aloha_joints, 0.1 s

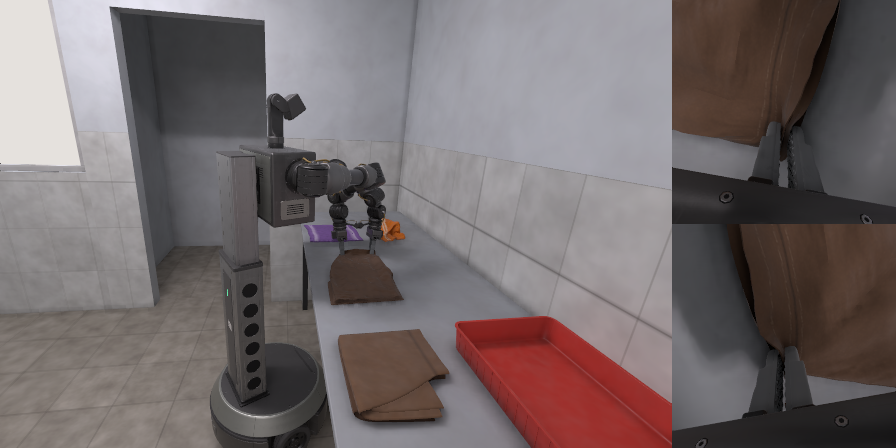R joints 88 -14 -122 95 -69 -3 43, 396 2 17, 3 -17 -99, -43 -89 14, 5. L joints 86 -17 -126 51 -56 27 -40, 534 -62 19, -14 -9 -99, 41 90 -14, 9. Torso joints 761. Base. Camera -477 -1204 638, 54 79 -30, 83 -56 4
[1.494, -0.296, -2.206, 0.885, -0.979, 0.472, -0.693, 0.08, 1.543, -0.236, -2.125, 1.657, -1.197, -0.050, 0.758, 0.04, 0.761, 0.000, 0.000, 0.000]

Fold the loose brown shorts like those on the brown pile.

[1.491, -0.302, -2.209, 0.879, -0.977, 0.473, -0.693, 0.05, 1.540, -0.229, -2.124, 1.661, -1.190, -0.046, 0.753, 0.00, 0.761, 0.000, 0.000, 0.000]
